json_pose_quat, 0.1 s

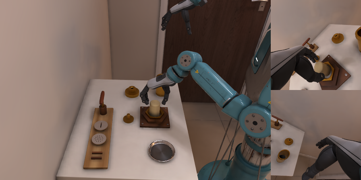R 468 -67 290, 0 0 -100, 100 0 0, 96, tips 15 -12 123, 21 106 124, 4 106 125. L 445 200 89, 0 0 -100, -94 -34 0, 50, tips 15 -14 124, 24 -80 126, 6 -80 125. Base. Camera 208 888 657, 35 -74 -58, -90 -44 1
{"right": {"position": [0.468, -0.067, 0.290], "rotation": [0.000, 0.707, 0.707, 0.000], "gripper": 0.096, "thumb": [0.015, -0.012, 0.123], "index": [0.021, 0.106, 0.124], "middle": [0.004, 0.106, 0.125]}, "left": {"position": [0.445, 0.200, 0.089], "rotation": [0.001, -0.820, 0.573, -0.001], "gripper": 0.050, "thumb": [0.015, -0.014, 0.124], "index": [0.024, -0.080, 0.126], "middle": [0.006, -0.080, 0.125]}, "base": [0.000, 0.000, 0.000]}

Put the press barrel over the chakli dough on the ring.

{"left": {"position": [0.453, 0.165, 0.115], "rotation": [0.001, -0.817, 0.577, -0.001], "gripper": 0.053, "thumb": [0.015, -0.011, 0.124], "index": [0.024, -0.082, 0.125], "middle": [0.006, -0.082, 0.125]}}
